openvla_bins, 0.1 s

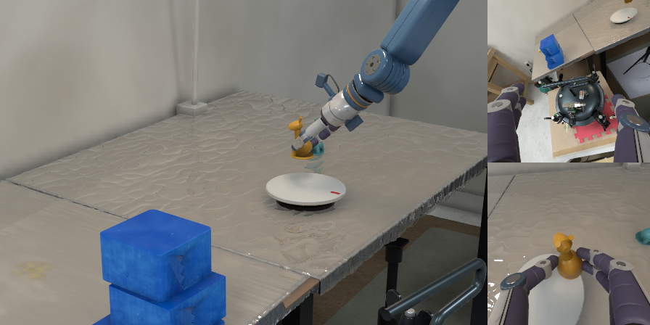R 123 -43 1664, -61 54 58, 53 -26 81, 28, tips 0 -23 145, 12 19 146, -12 26 147. L 375 26 888, -71 44 54, 67 20 72, 126, tips 0 75 145, 12 -74 147, -12 -74 147. Camera 621, 0 -94 -34

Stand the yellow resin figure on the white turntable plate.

129 133 118 128 122 127 26 128 128 128 128 127 128 128 127 128 128 128 128 128 128 128 255 128 128 128 128 128 128 128 128 128
